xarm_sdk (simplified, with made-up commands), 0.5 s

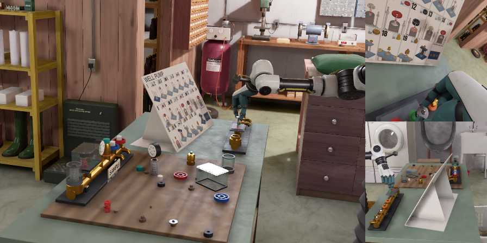R 399 -657 995, 1 0 -100, 38 -93 0, 6, tips 15 32 124, 15 61 125, 7 45 63, -10 42 56, -22 42 51. Base. Camera 795 1098 1482, -9 -96 -28, -100 8 4
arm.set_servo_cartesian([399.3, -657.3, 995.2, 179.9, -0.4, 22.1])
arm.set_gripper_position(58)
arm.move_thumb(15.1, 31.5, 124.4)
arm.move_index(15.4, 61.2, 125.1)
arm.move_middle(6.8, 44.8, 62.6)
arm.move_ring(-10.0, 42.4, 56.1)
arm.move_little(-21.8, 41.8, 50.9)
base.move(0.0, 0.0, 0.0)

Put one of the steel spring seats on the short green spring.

arm.set_servo_cartesian([400.0, -657.3, 984.3, 179.9, -0.4, 22.1])
arm.set_gripper_position(0)
arm.move_thumb(15.9, 45.6, 119.8)
arm.move_index(17.4, 47.7, 120.4)
arm.move_ring(-10.1, 42.7, 56.0)
arm.move_little(-21.0, 40.9, 51.4)
base.move(-0.2, 0.0, 0.0)
